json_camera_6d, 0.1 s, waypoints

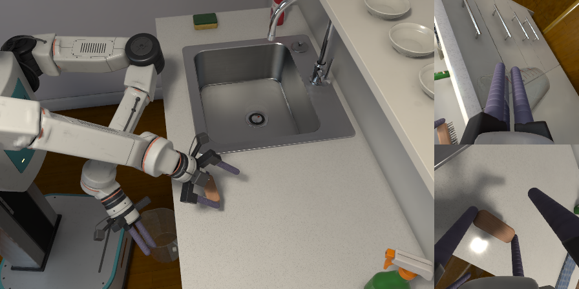R 5 104 1029, 62 34 71, 74 -56 -37, 102. L -192 291 1070, 52 84 16, -70 31 64, 15. Camera 1861, 0 -61 -79
{"right": {"position": [0.005, 0.104, 1.029], "rotation": [-0.273, -0.754, 0.597, 0.739, -0.562, -0.372], "gripper": 0.102}, "left": {"position": [-0.192, 0.291, 1.070], "rotation": [-0.491, 0.447, -0.748, -0.698, 0.312, 0.644], "gripper": 0.015}}

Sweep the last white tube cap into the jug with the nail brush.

{"right": {"position": [0.026, 0.089, 1.047], "rotation": [-0.381, -0.729, 0.569, 0.705, -0.627, -0.332], "gripper": 0.084}, "left": {"position": [-0.192, 0.290, 1.070], "rotation": [-0.489, 0.448, -0.749, -0.701, 0.310, 0.642], "gripper": 0.001}}
